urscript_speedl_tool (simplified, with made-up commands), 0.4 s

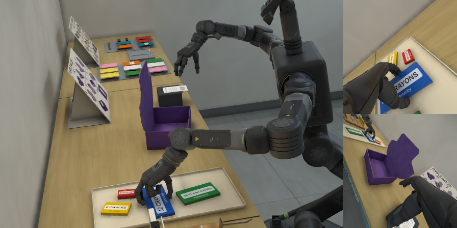R 21 660 2058, -13 98 -11, -75 -18 -64, 96, tips 15 -12 123, 23 104 125, 6 106 125, -10 40 66, -22 39 60. L -116 825 1300, 0 100 0, 98 0 21, 71, tips 15 -4 124, 24 -91 125, 6 -90 125, -10 -40 65, -21 -39 59. Base. Camera 1643, -3 38 92, 100 8 0

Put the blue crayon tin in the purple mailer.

right: speedl(in_tool([0.000, 0.001, 0.000, 0.00, 0.00, 0.00]), a=5)
right: rq_move(0)
right: set_thumb([0.000, 0.000, 0.000])
right: set_index([0.000, 0.000, 0.000])
right: set_middle([0.000, 0.000, 0.000])
right: set_ring([0.000, 0.000, 0.000])
right: set_little([0.000, 0.000, 0.000])
left: speedl(in_tool([0.002, 0.000, -0.075, -0.01, 0.00, 0.02]), a=5)
left: rq_move(108)
left: set_thumb([0.003, -0.015, 0.000])
left: set_index([0.002, 0.013, 0.000])
left: set_middle([0.000, 0.012, -0.002])
left: set_ring([0.000, 0.000, -0.006])
left: set_little([0.003, -0.003, -0.007])
set_base([0.000, 0.000, 0.000])
